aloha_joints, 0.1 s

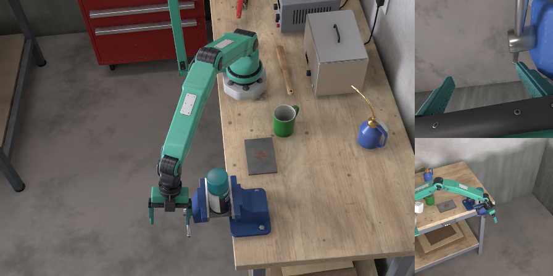R joints 26 53 63 46 -25, 608 -295 69, 28 -14 -95, 4 99 -13, 100. Camera 1437 -114 1564, -61 -2 -80, 6 100 -7
[0.452, 0.925, 1.100, 0.796, -0.430, 0.91]

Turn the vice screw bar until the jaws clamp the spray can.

[0.479, 0.712, 1.428, 0.567, -0.441, 0.91]
